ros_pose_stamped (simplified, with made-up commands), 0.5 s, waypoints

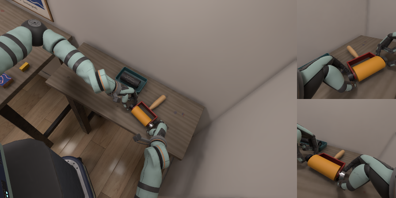R 582 14 846, -6 50 -86, 94 32 12, 17, tips 12 19 105, 13 60 105, 5 36 59. L 543 134 846, 6 -51 -86, -94 -32 12, 18, tips 13 -18 104, 12 -60 106, 6 -36 59. Base. Camera 348 -158 1616, 32 34 -89, 89 -44 15
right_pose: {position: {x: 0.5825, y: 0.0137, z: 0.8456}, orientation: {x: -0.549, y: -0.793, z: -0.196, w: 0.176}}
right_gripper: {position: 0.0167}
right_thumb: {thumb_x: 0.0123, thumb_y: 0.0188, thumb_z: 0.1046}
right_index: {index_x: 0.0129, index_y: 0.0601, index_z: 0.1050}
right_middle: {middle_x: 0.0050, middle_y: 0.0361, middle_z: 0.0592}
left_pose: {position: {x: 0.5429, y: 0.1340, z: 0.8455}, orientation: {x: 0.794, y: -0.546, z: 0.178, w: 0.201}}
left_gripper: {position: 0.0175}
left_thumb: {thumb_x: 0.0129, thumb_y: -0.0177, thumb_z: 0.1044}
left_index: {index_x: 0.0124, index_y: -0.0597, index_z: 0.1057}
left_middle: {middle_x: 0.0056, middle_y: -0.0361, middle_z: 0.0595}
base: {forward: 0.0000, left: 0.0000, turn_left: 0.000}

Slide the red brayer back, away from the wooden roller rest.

right_pose: {position: {x: 0.5818, y: 0.0145, z: 0.8440}, orientation: {x: -0.537, y: -0.797, z: -0.233, w: 0.149}}
right_gripper: {position: 0.0104}
right_thumb: {thumb_x: 0.0133, thumb_y: 0.0254, thumb_z: 0.1037}
right_index: {index_x: 0.0135, index_y: 0.0545, index_z: 0.1047}
right_middle: {middle_x: 0.0050, middle_y: 0.0364, middle_z: 0.0621}
left_pose: {position: {x: 0.5434, y: 0.1336, z: 0.8445}, orientation: {x: 0.798, y: -0.536, z: 0.153, w: 0.231}}
left_gripper: {position: 0.0000}
left_thumb: {thumb_x: 0.0134, thumb_y: -0.0281, thumb_z: 0.1031}
left_index: {index_x: 0.0139, index_y: -0.0477, index_z: 0.1036}
left_middle: {middle_x: 0.0056, middle_y: -0.0364, middle_z: 0.0611}
